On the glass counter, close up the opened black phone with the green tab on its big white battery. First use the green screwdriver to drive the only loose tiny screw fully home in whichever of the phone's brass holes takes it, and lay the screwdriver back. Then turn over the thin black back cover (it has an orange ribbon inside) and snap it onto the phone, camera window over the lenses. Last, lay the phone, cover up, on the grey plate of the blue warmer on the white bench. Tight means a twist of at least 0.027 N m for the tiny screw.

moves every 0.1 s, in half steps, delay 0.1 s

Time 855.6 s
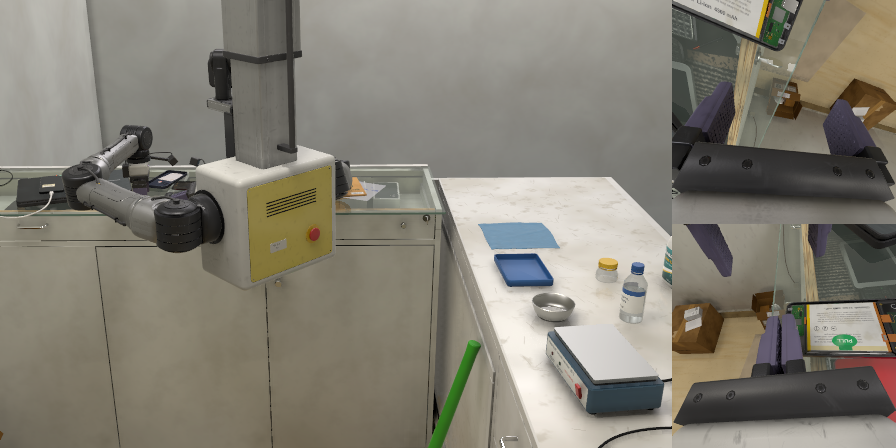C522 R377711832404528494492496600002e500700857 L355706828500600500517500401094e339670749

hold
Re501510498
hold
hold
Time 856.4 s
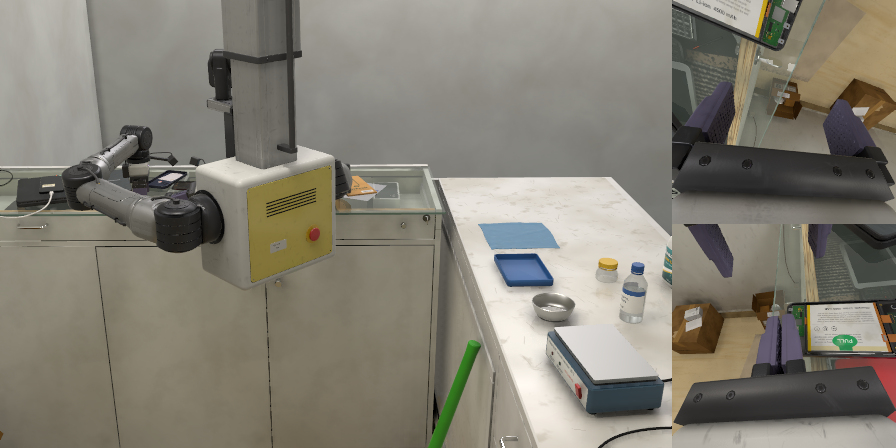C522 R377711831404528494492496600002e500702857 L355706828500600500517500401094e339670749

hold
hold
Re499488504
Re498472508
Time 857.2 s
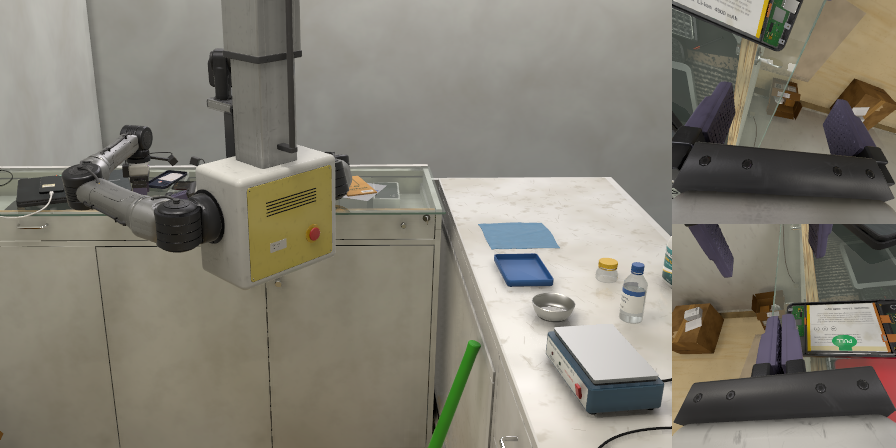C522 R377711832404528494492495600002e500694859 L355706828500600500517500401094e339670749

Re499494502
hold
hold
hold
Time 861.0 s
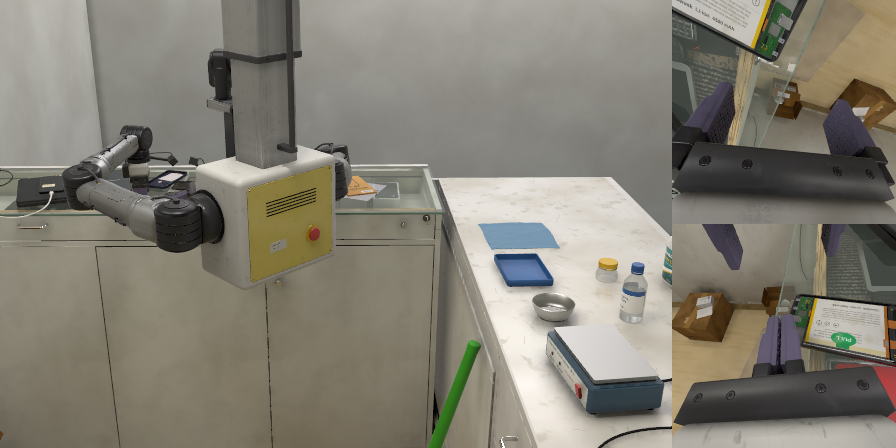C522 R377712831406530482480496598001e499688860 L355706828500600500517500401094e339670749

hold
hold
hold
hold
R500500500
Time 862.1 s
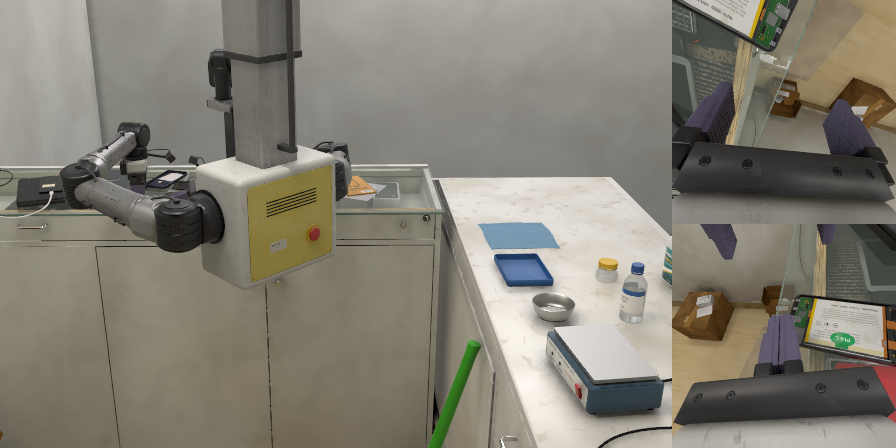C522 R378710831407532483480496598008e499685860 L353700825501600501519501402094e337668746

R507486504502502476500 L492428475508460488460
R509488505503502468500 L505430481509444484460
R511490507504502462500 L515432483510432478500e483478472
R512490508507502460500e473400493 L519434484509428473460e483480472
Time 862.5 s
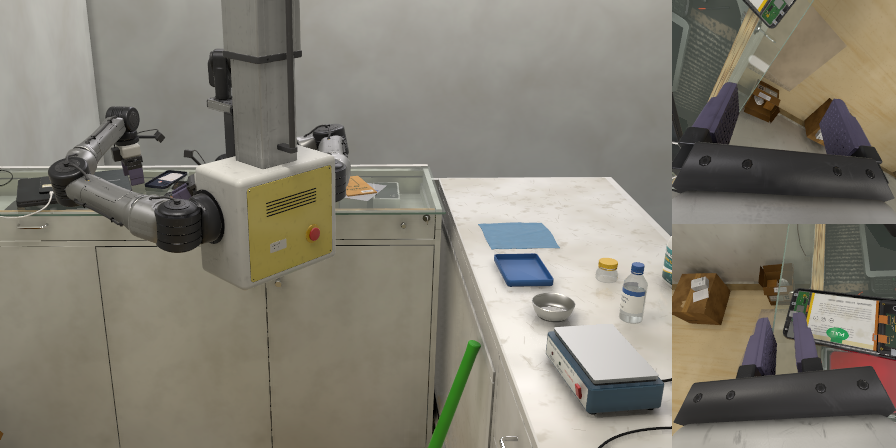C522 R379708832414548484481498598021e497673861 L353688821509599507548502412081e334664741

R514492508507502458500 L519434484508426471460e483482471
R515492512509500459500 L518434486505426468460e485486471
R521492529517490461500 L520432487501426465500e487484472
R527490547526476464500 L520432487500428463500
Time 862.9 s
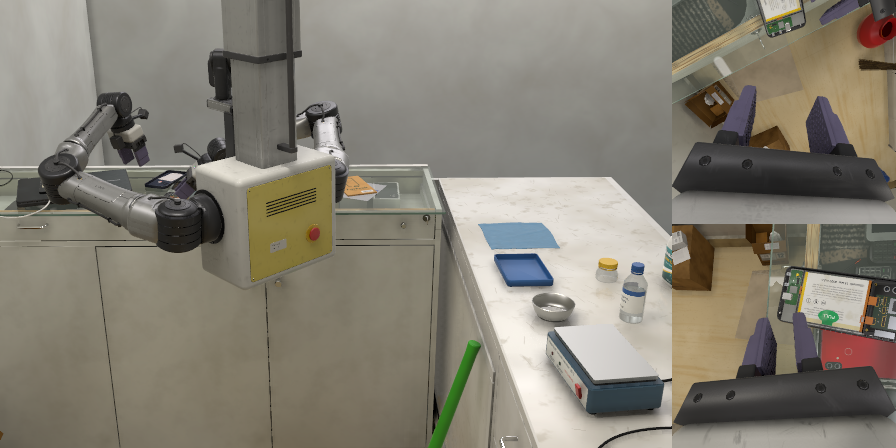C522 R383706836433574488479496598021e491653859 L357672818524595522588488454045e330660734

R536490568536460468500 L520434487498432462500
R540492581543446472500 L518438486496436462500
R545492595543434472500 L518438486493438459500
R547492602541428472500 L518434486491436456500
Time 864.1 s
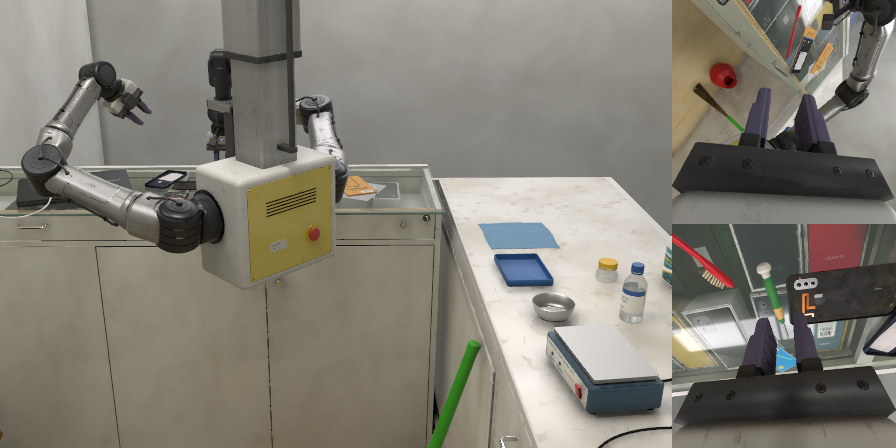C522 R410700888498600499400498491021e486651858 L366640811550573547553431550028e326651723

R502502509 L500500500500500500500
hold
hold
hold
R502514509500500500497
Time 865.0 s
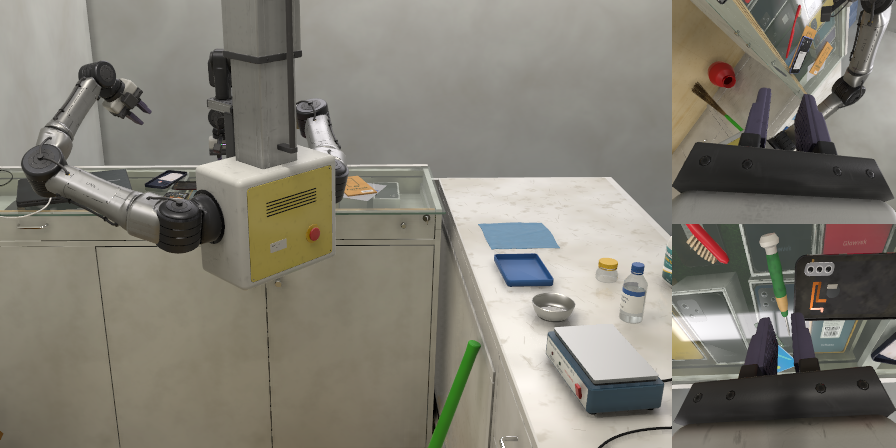C522 R410708894500600499401500488018e484655859 L366640811550573547553431550028e326651723

R501540513
R500532506
R499524502
R502512501
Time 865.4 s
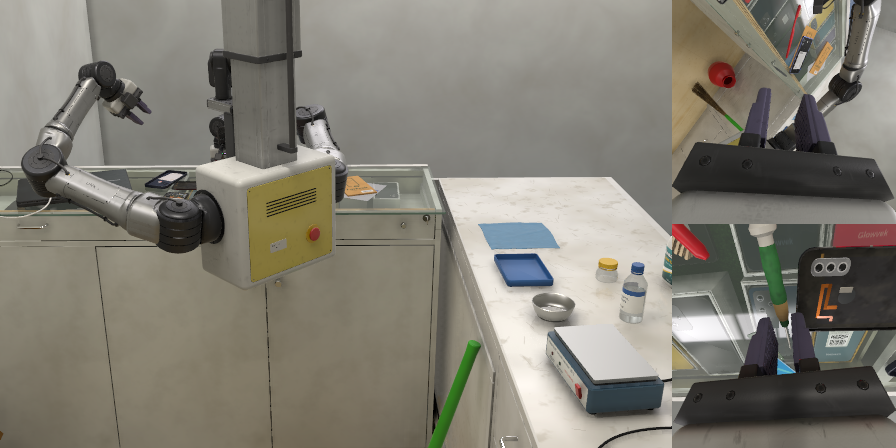C522 R410715895500600499401500488018e483659859 L366640811550573547553431550028e326651723

R506504500
R510500501
R512500501
R510502503
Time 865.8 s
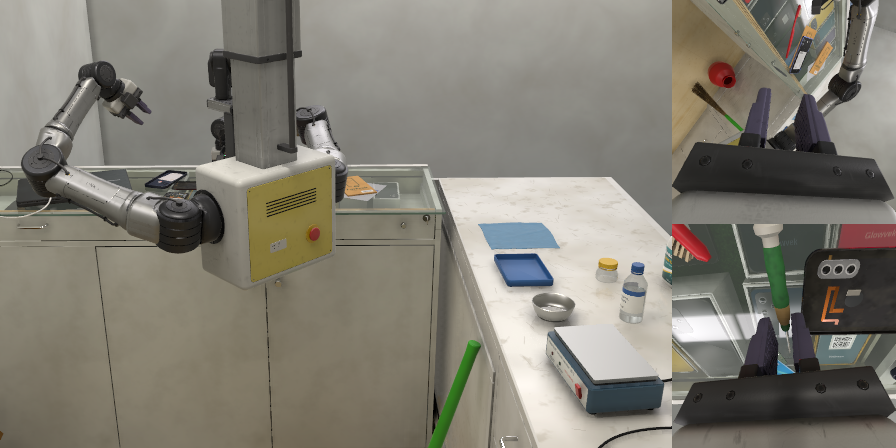C522 R412716896500600500401500488018e485659860 L366640811550573547553431550028e326651723

R506504502e504494499
R502506501
R498506499
hold
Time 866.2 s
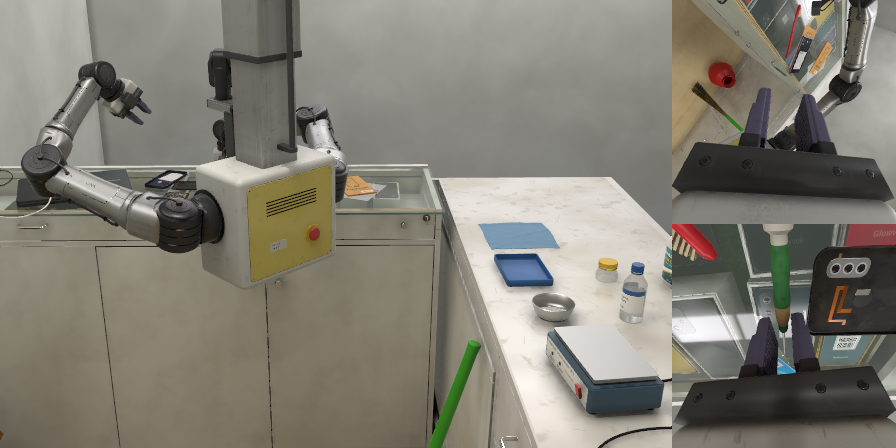C522 R413717896500600500401500488018e485659860 L366640811550573547553431550028e326651723

R500502500
hold
hold
R500500500500500500493
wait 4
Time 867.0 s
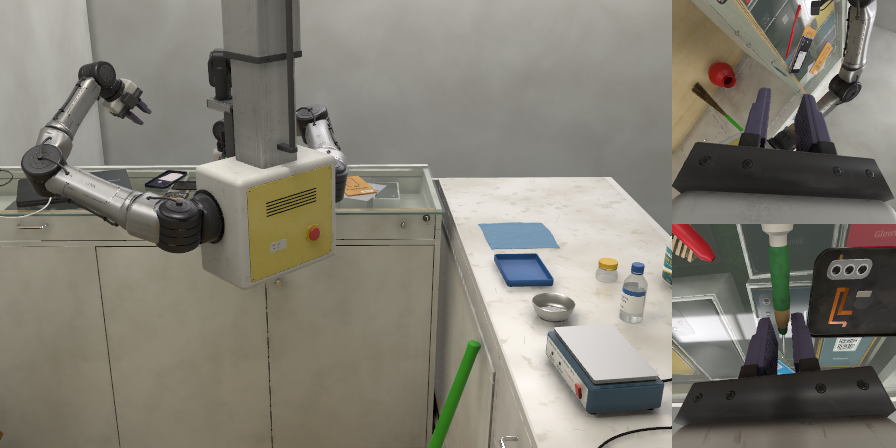C522 R413717896500600500401500488017e485659860 L366640811550573547553431550028e326651723

R500500500500500500496
hold
R500500500500500500496
hold
hold
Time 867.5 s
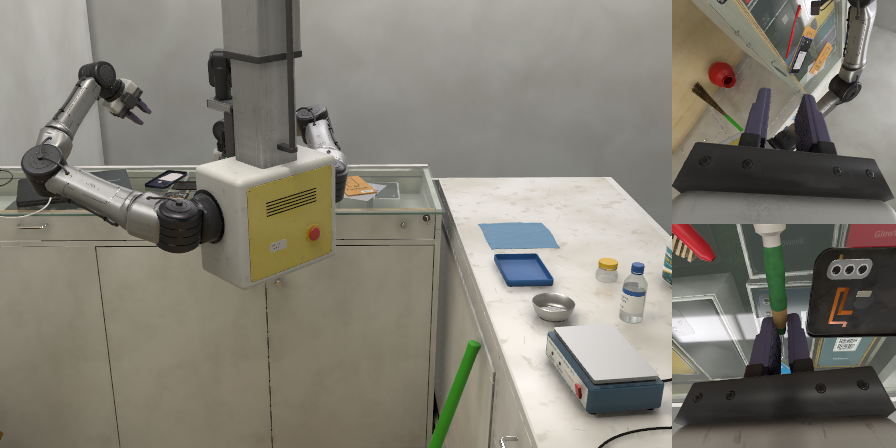C522 R413717896500600500401500488011e485659860 L366640811550573547553431550028e326651723

R500484500
R499466498
R496440493499502502500
R492424483497506503500
R483420462492514508500
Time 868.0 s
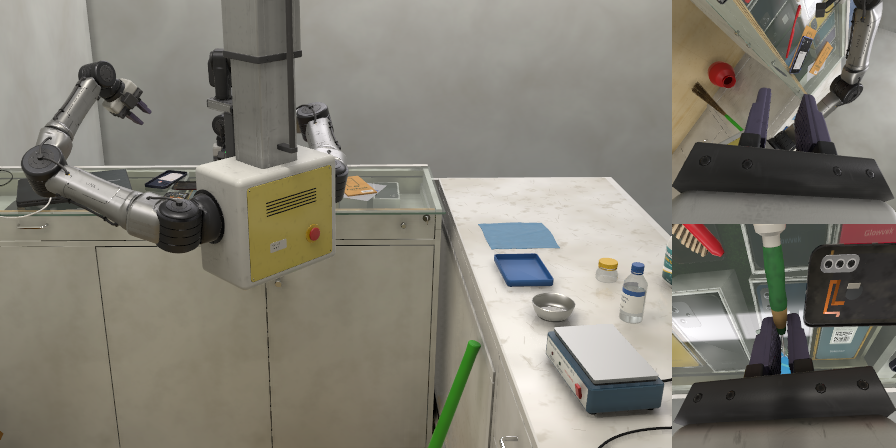C522 R412709895499600499401499490011e486654859 L366640811550573547553431550028e326651723

R473430439485522510500
R466438420480528513500e508472494
R460444410477532517500e510476494
R459446408474534518500e509480496
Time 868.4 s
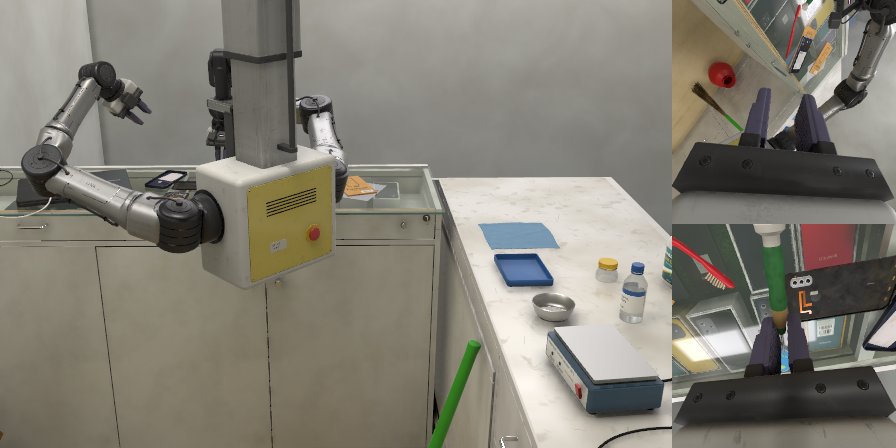C522 R406694882490599490401490507011e488649858 L366640811550573547553431550028e326651723

R459448406473534515500e507484496
R459448406472532513500e505484495
R457446406470532513500e499486496
R457444406468532512500e497484495
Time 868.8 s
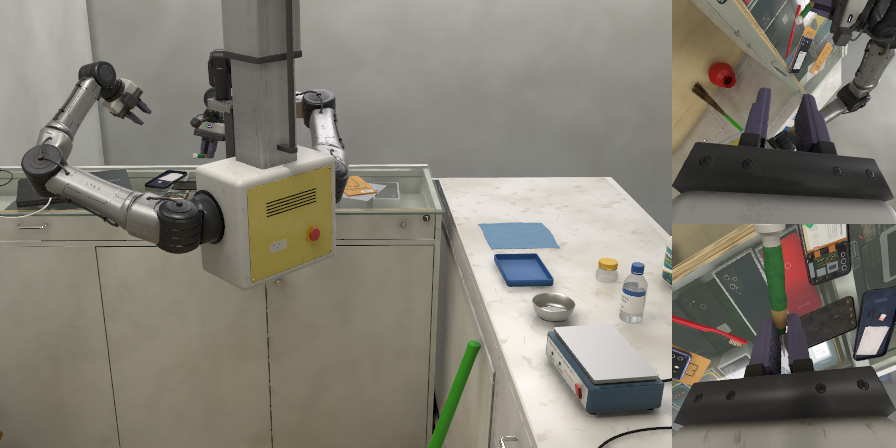C522 R397684862475594476407484532011e488645857 L366640811550573547553431550028e326651723

R457446406468530512500e495484495
R457446406468530510500
R457444406466530510500
R459446408465528507500
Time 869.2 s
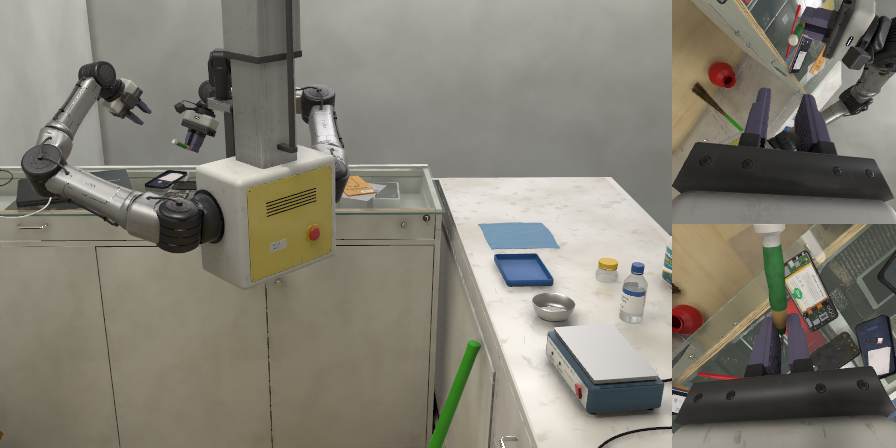C522 R388672843462585463418487555011e487642855 L366640811550573547553431550028e326651723

R460446410465526507500
R465454424469522506500e486484492
R473464441476516504500e488484492
R484480467487510503500e493490494
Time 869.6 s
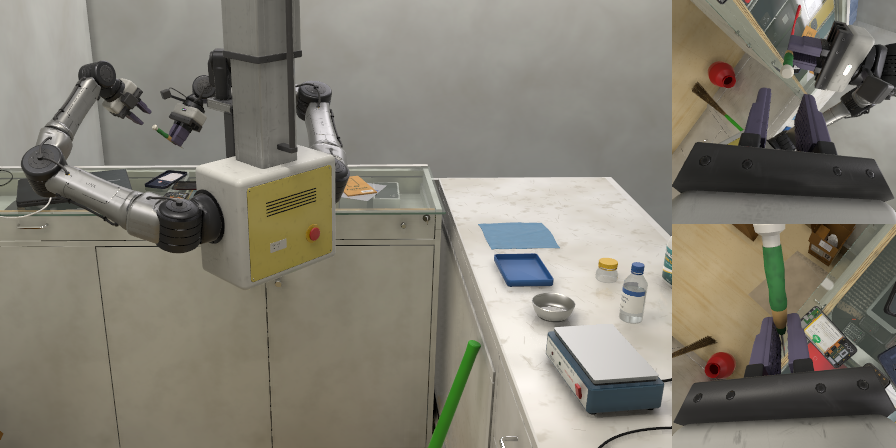C522 R380662826451573453429497571011e484638854 L366640811550573547553431550028e326651723

R493492486493504502500
R499498496
hold
hold
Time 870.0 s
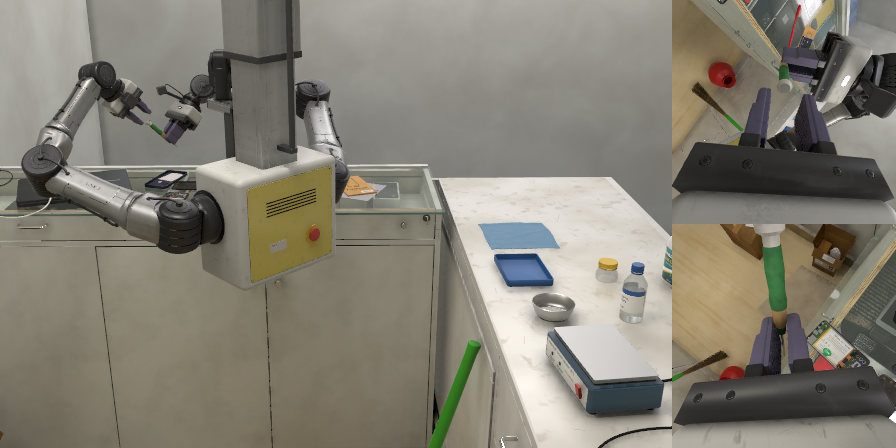C522 R379660823448570451431500573011e483638854 L366640811550573547553431550028e326651723

hold
R499500502504496501500 L505506503
R499500502505494503500 L510514509
R498500501507492506500 L516526517
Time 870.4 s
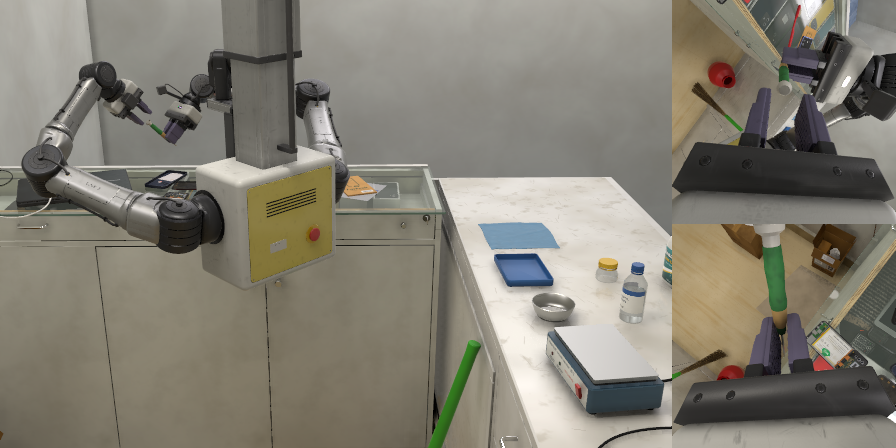C522 R379660823449571451430498571011e483638854 L367641812550573547553431550028e326652724

R499502502506490508500 L521534522
R499500502505492505500 L526540526
R499500502503496503500 L528542526
L527538524
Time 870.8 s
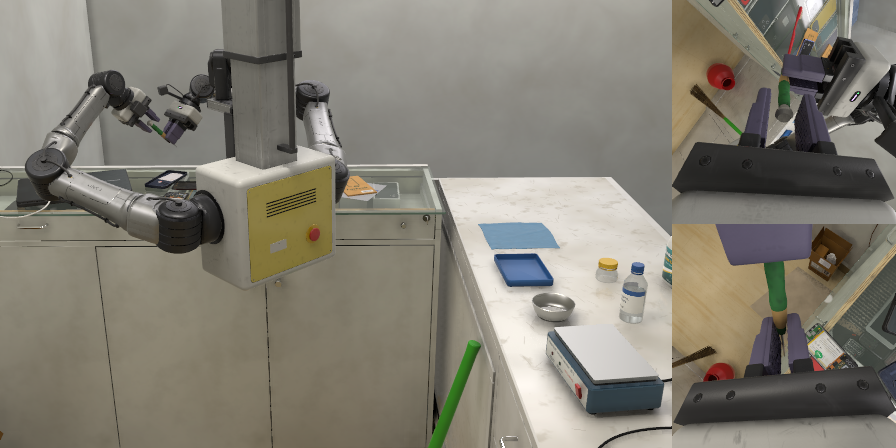C522 R379660823449571451426493567011e483639854 L372649817550573547553431550028e327656727

L521532520
L516524517
L513518512
L508512508
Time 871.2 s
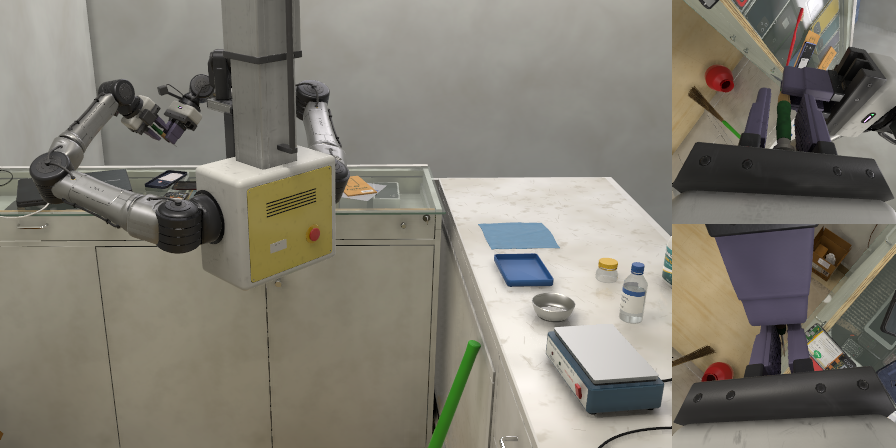C522 R379660823449571452426492567011e483639854 L376655820550573547553431550028e328658730

L505508503
L501504502
hold
hold
R499498498499498502500 L500502500500500500472
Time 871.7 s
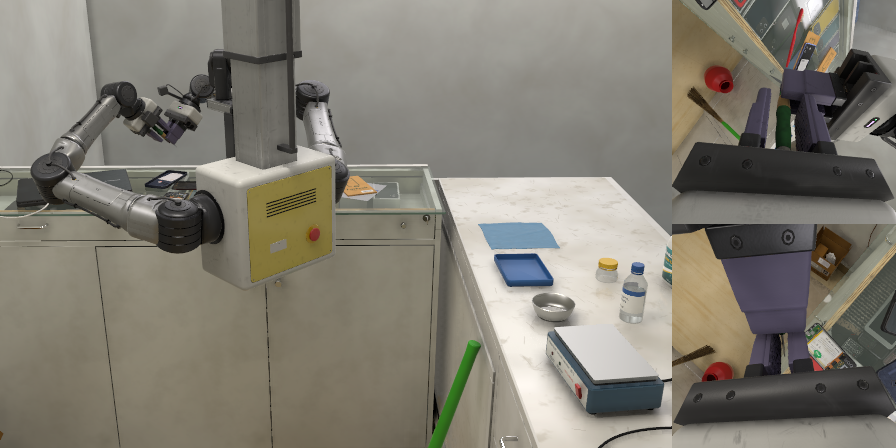C522 R379660824449571452426493567011e483639854 L376655821550573547553431550028e328659730

hold
hold
R501498498500500500500
hold
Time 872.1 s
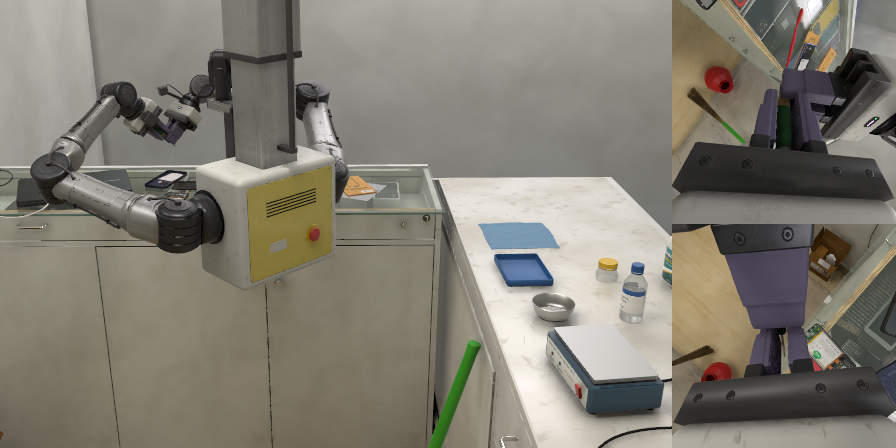C522 R379660823449571451426492567011e483639854 L376655820550573547553431550012e328659730

L501502502
hold
hold
R499498498500500500517
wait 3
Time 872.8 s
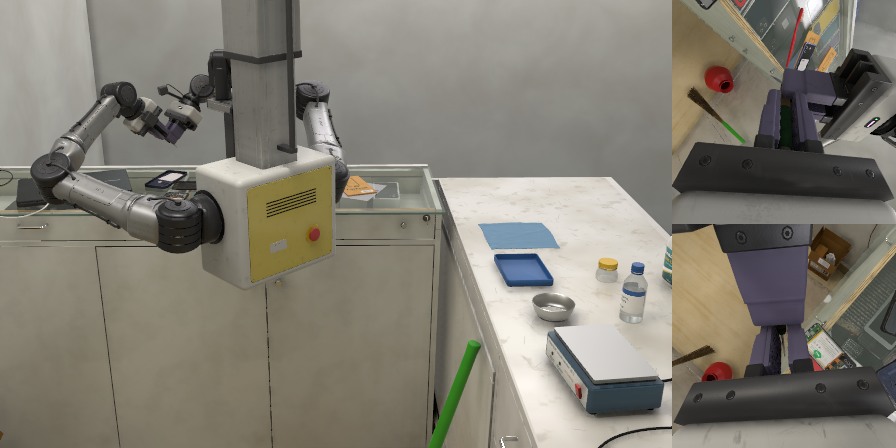C522 R379660823449571452426492567014e483639854 L376655821550573547553431550011e328659730

hold
hold
hold
hold
R508488508
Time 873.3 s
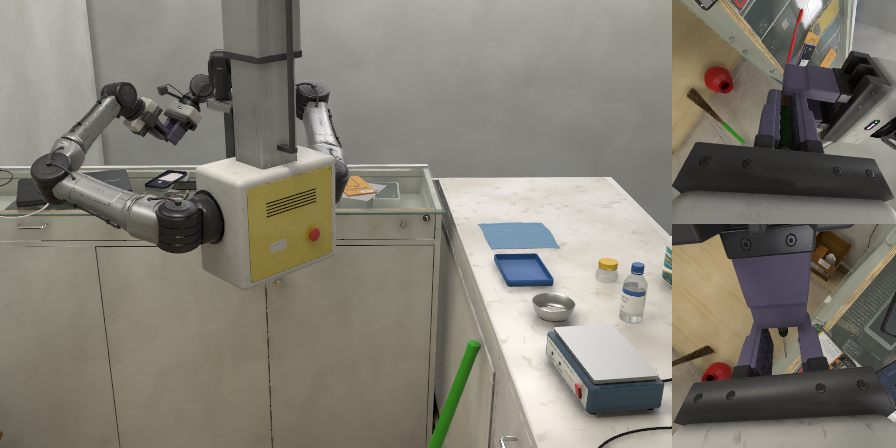C522 R379660823449571451426492567028e483639854 L376656821550573548553431550011e328659730

R520476518
R544464535
R567464549
R598476560e591510508
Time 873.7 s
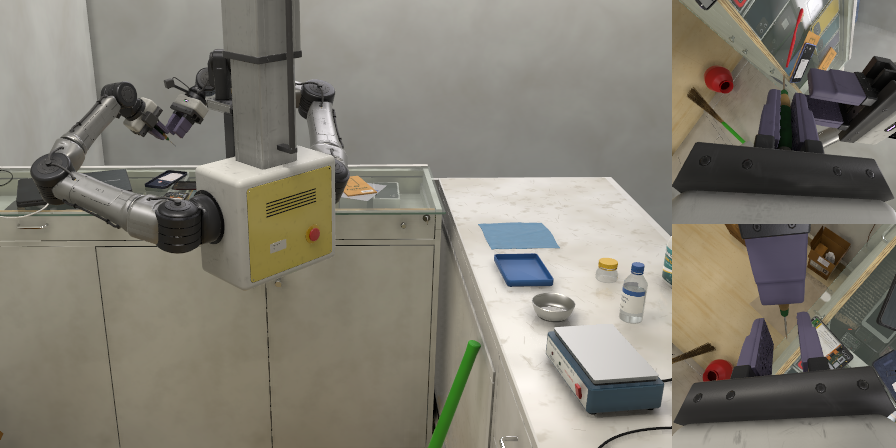C522 R387654829449571452426492567028e490639855 L376656821550573547553431550011e328659731

R620492563e610522507
R633506567e622534502 L500502500
R637512568e621544496 L499506502497500503500
R641514567e617546488 L500524508491502512500
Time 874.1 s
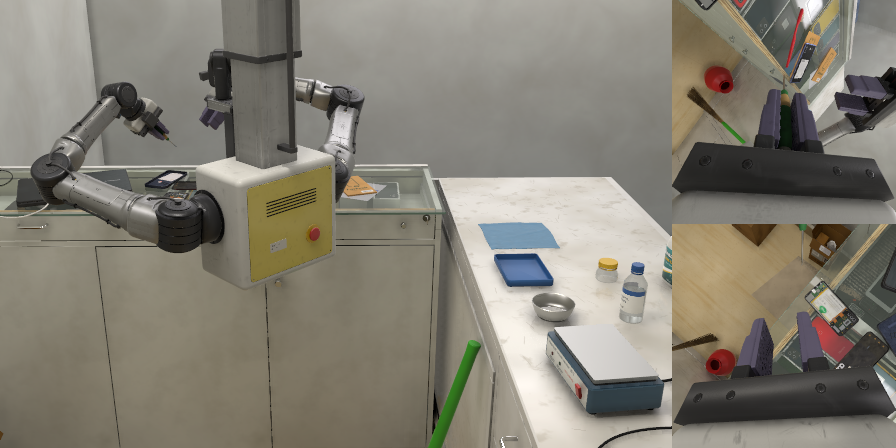C522 R410654841448570452426492567028e508643855 L377656821550573547553431550011e328659730

R641514567e613550481 L500546515481504524500
R643516570e602548474 L500574525469506537500e533472546
R641516569e593546471 L498592531460508547500e549468563
R641514569e583542469 L497602532455508550500e560476576
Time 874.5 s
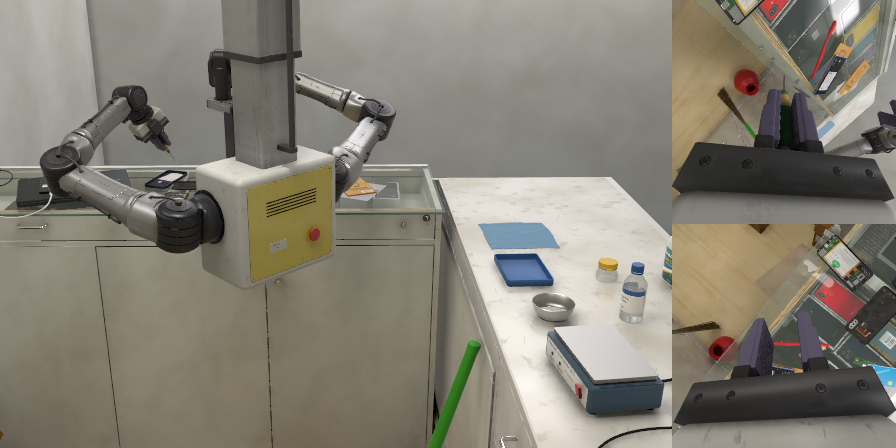C522 R443657856448570451426492567028e536656850 L376670825531591529569458559011e334654740

R637514568 L498602531457510551500e565490580
R624512561 L497592526464508542500e560498568
R601510548 L499578520473506532500
R564508530 L497562510485504519500
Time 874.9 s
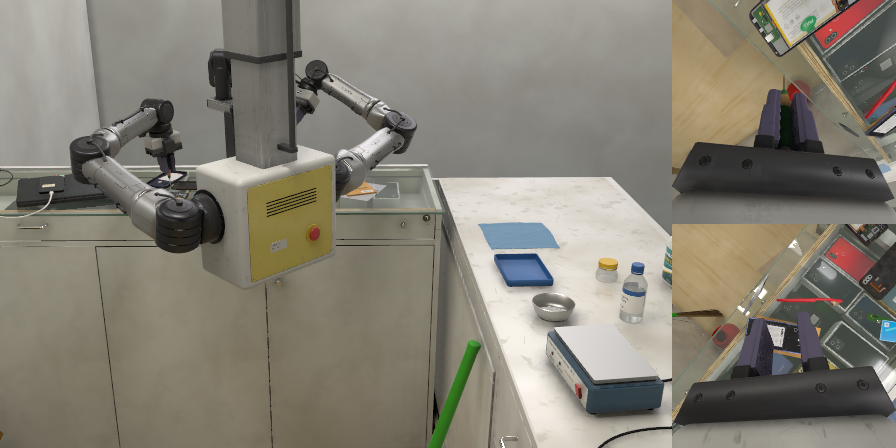C522 R468659868448570451426492567028e548663844 L376689831503600503579496561011e346653753

R531506517 L499550504
R509502506 L498538499
R501500502 L500528500
L500516500
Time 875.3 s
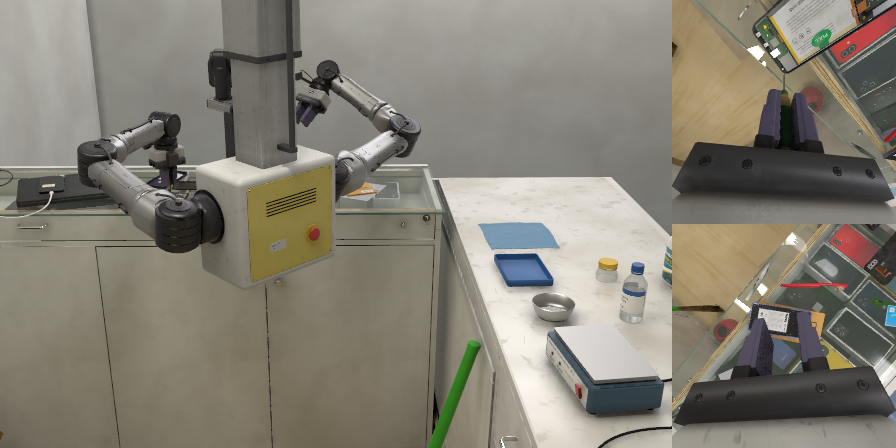C522 R472660870448570451426492567028e550664843 L376698831500600501580500560011e347658755

R500500500 L500508500
hold
hold
hold
L500500500500460500500
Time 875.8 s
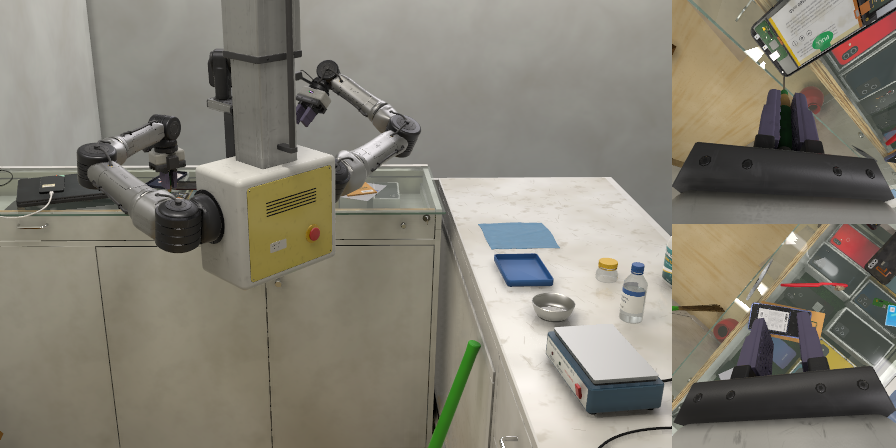C522 R472660870449571451426492567028e550664843 L376699831500600501580500560011e347658755

L500502500498420499500e504490501
L500502500498402499500
L500500500500404500500
L500500500502402501500
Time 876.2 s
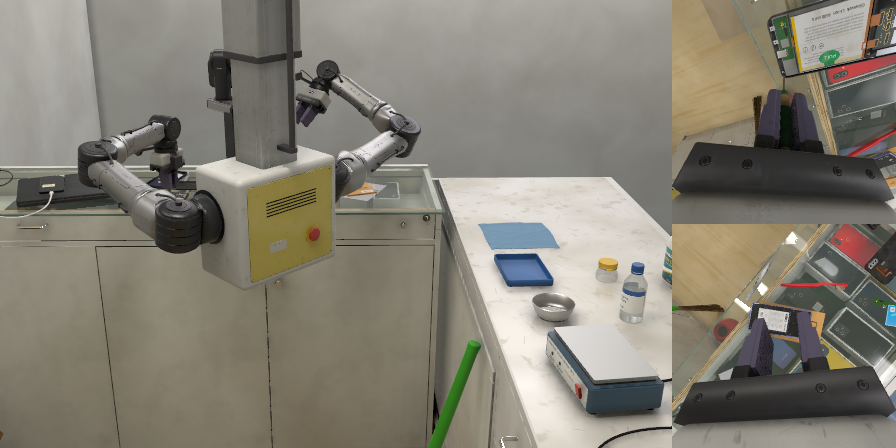C522 R472660870449571451426492567028e550664843 L376699831500600500546500589011e347657755

L500502500500402500500e501490498
L498502499500402500500
L500500500500402500500
L500502500500402500500
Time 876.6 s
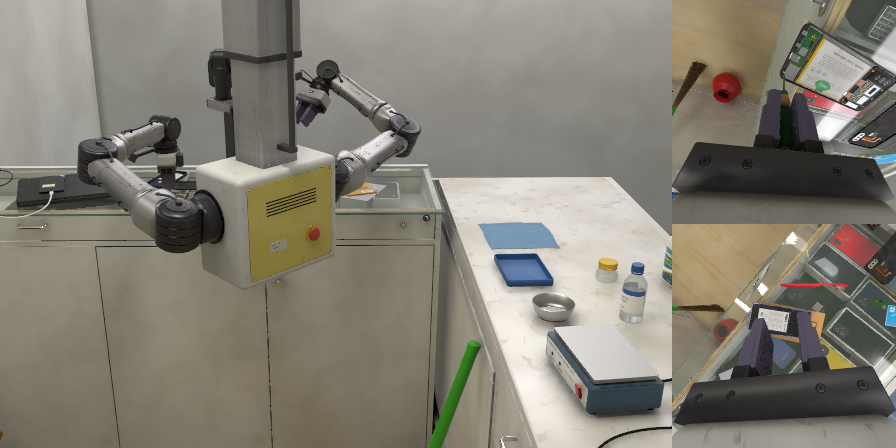C522 R472660870449571451426492567028e550664843 L375699831500600500470500595011e347655755

L500502500500408500500e502488499
L498502499500440500500
hold
L500500500
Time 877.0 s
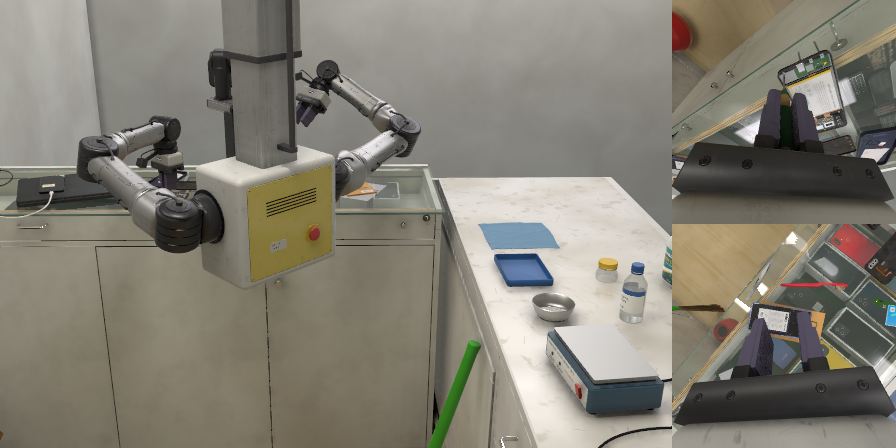C522 R472660870449571451426492567028e550664843 L375700831500600500426500567011e347654754

L500500500500500500500
hold
L500500500
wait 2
L500502500
L500504500
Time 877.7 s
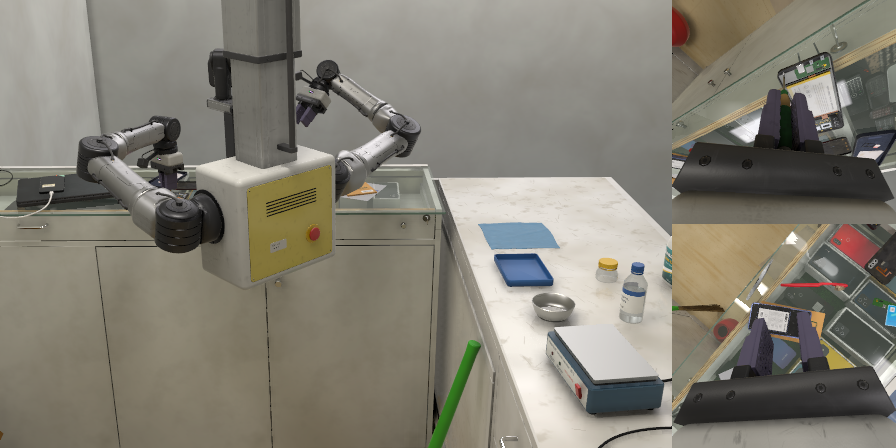C522 R472660870449571451426492567028e550664843 L375700831500600500426500567011e347654754

L500506500
L500506500
hold
hold
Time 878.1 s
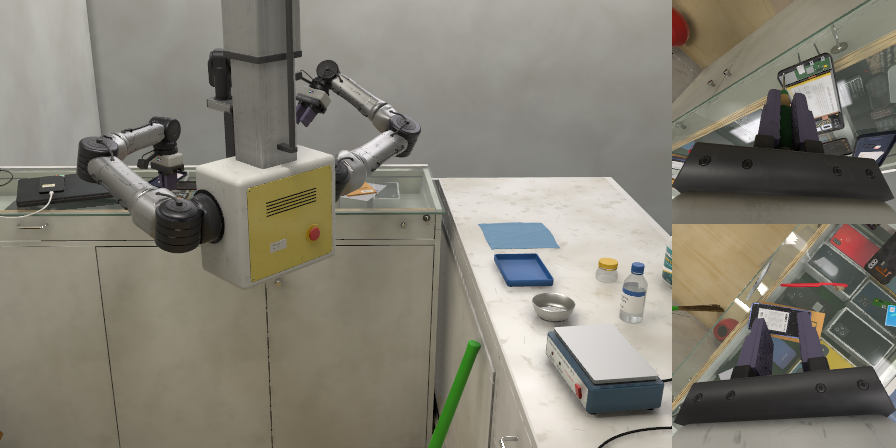C522 R472660870449571451426492567028e550664843 L375701831500600500426500567011e347654754

hold
L501504498500528500500
L501504498500558500500
L501504498500574500500
L501504498500570500500
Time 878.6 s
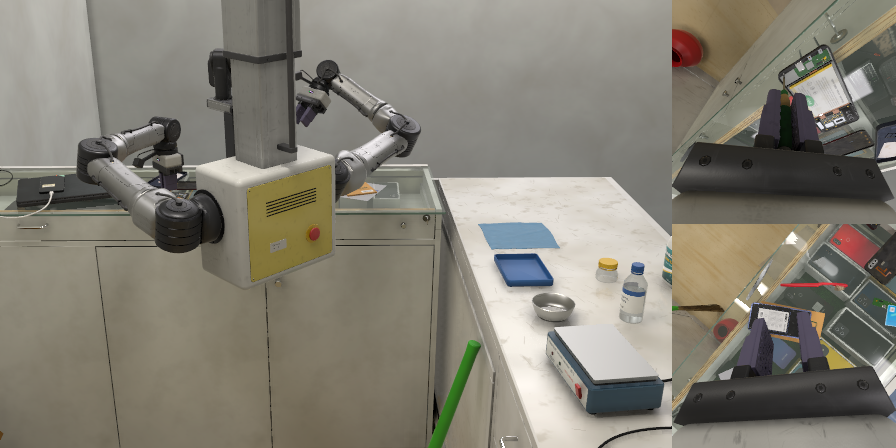C522 R472660870449571451426492567028e550664843 L375700831500600500445500584011e347655754

L500504500500544500500
L500504500500518500500
hold
hold
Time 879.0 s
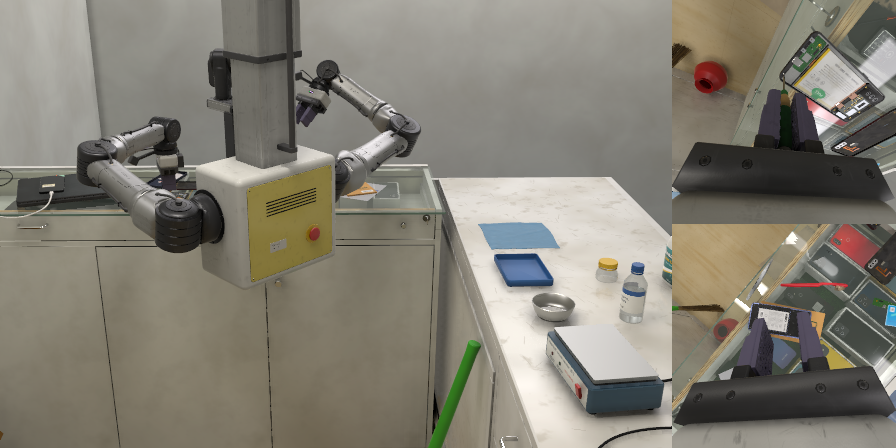C522 R472660870449571451426492567028e550664843 L375701831500600500469500595011e347656755

L500504500500530500500e500500500
L500504500500558500500
L501504498500572500500
L501504498500568500500
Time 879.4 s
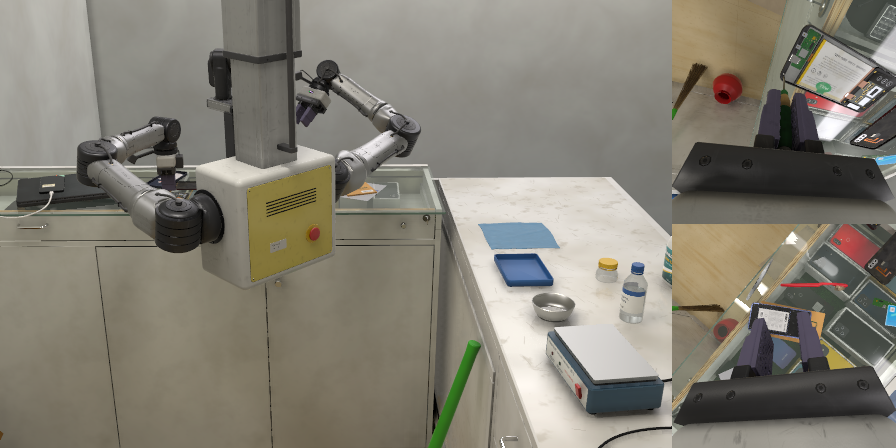C522 R472660870449571451426492567028e550664843 L375701831500600500501500600011e347657754

L500504500500546500500
hold
hold
hold
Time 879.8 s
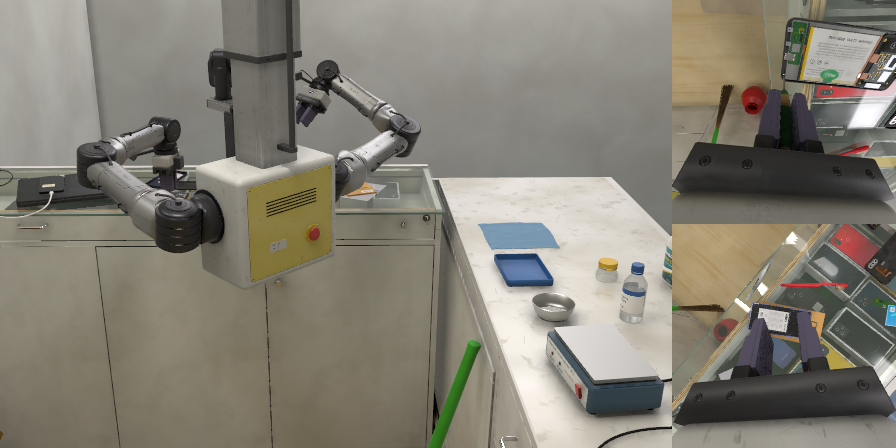C522 R472660870449571451426492567028e550664843 L375700831500600500521500598011e346658755

L500504500500530500500e500500500
L502504501500558500500
L502504501500572500500
L500504500500570500500
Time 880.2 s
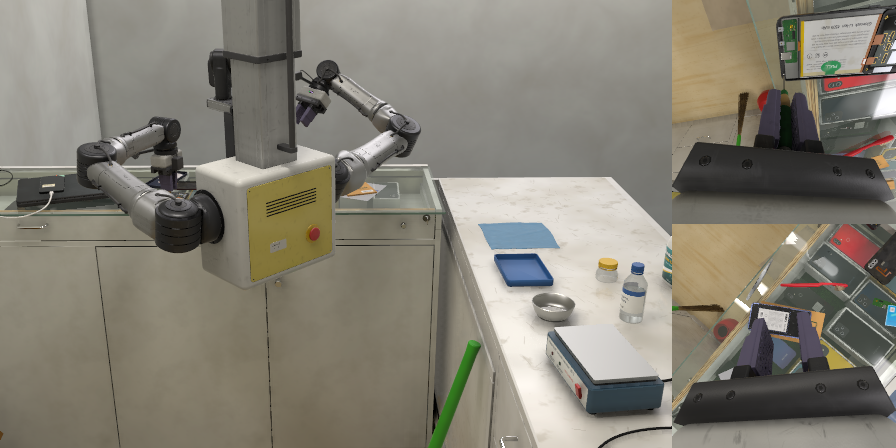C522 R472660870449571451426492567028e550664843 L375700831500600500551500586011e347658755

L500504500500546500500e499500498
hold
hold
hold
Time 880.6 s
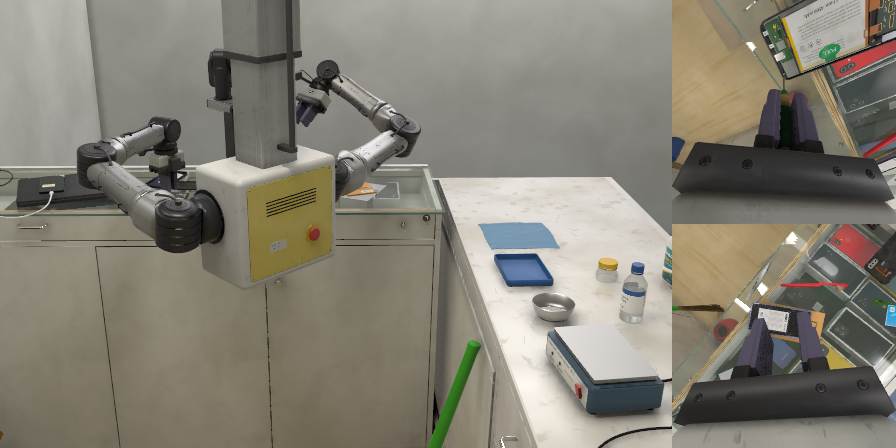C522 R472660870449571451426492567028e550664843 L375701831500600500567500574011e346658755

L502504501500530500500
L502504501500558500500
L502504501500572500500
L500504500501570498500
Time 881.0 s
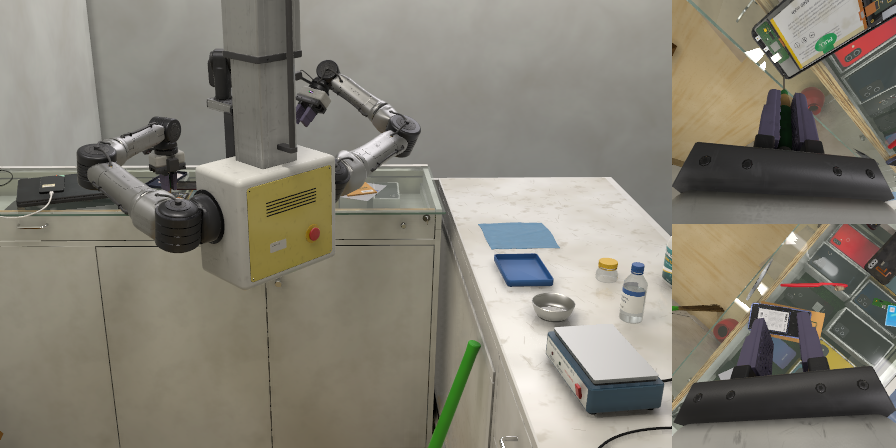C522 R472660870449571451426492567028e550664843 L375701831499600500587500550011e346659755

L500504500501546498500
L502504501500518500500
L502504501500504500500
hold
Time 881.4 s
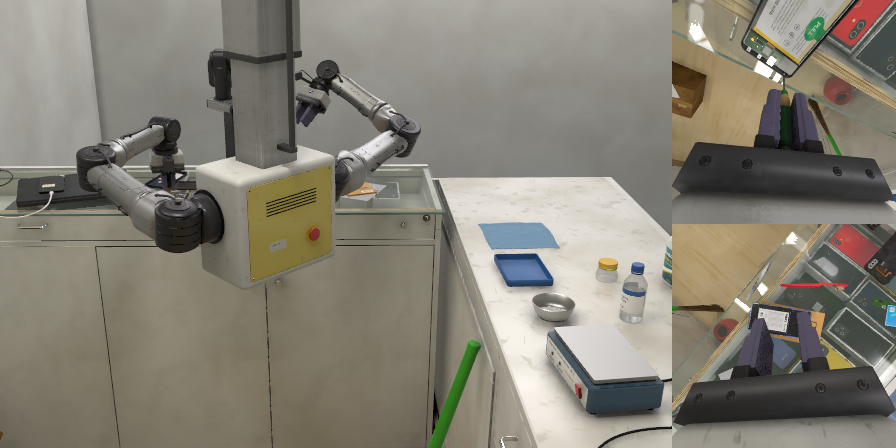C522 R472660870449571451426492567028e550664843 L375701831500600500595500531011e346660755

hold
L502504501500530500500e500500500
L502504501500558500500
L502504501500572500500
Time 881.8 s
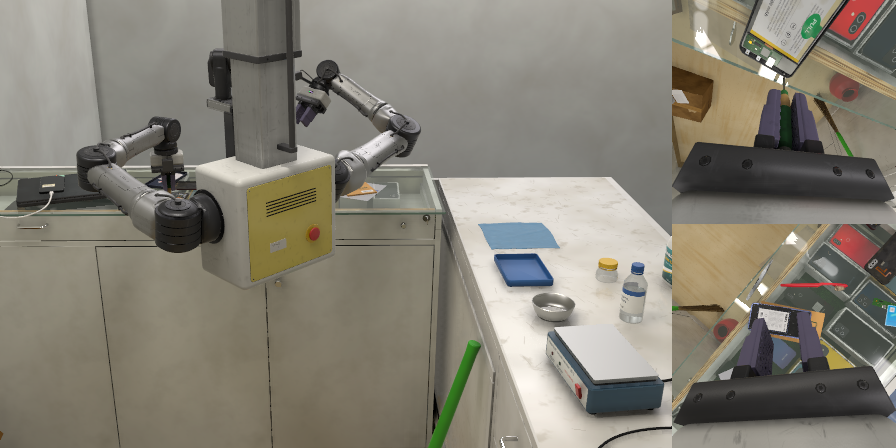C522 R472660870449571451426492567028e550663843 L375701831499600500599501512011e346660755

L502504499501568498500
L502504499501546498500
hold
hold
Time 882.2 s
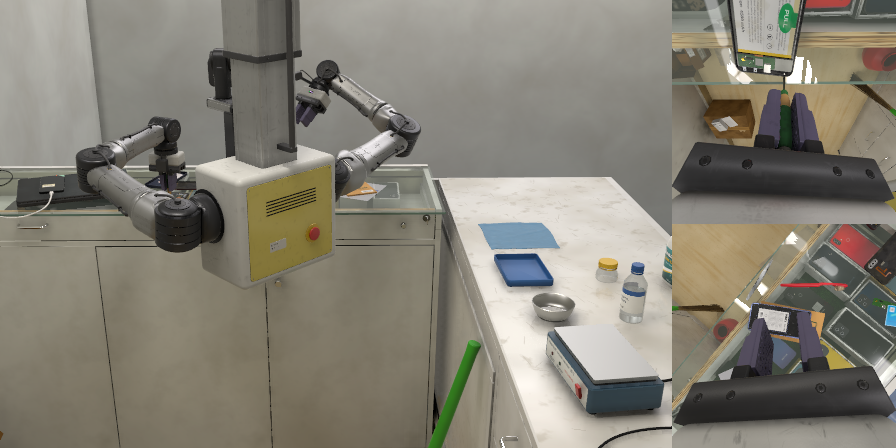C522 R472660870449571451426492567028e550663843 L375701831500600500598500479011e346661755

hold
L502504501500530500500e501496498
L502504501500558500500
L502504501500572500500
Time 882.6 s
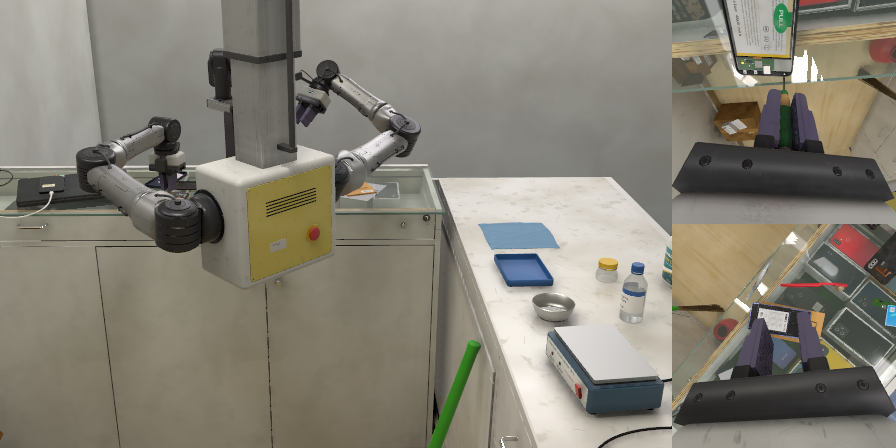C522 R472660870449571451426492567028e550664843 L375701831500600500594500467011e346661755

L502504501501570498500
L502504501501546498500
hold
L502504501500504500500
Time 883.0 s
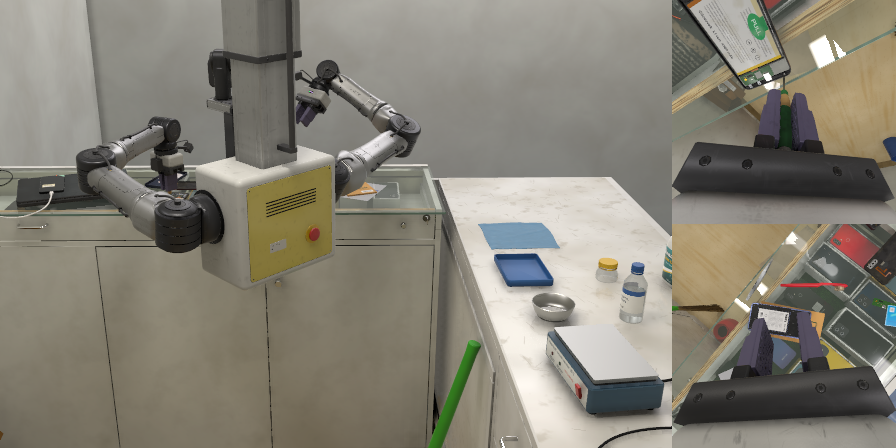C522 R472660870449571451426492567028e550664843 L375701831500600500574500433011e346662755

hold
hold
L502504499500528500500
L502504499500558500500e500498500
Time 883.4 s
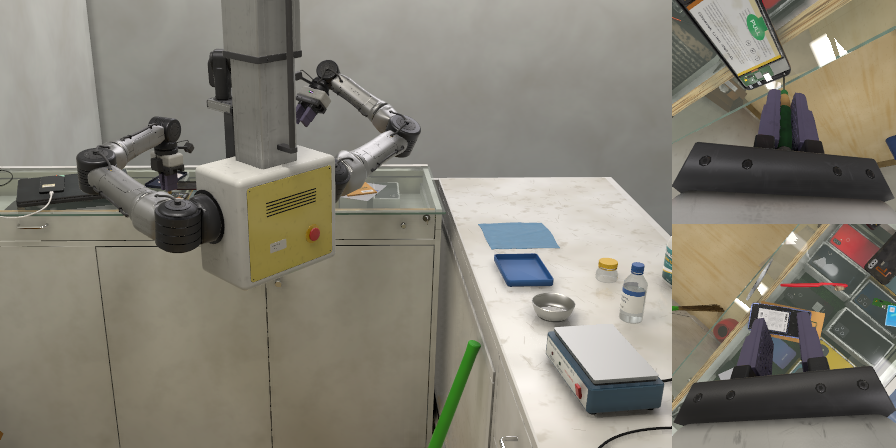C522 R472660870449571451426492567028e550664843 L375701831500600500570500428011e346662755

L502504501501574498500
L502504501501570498500
L502504501500544500500
L502504499500518500500
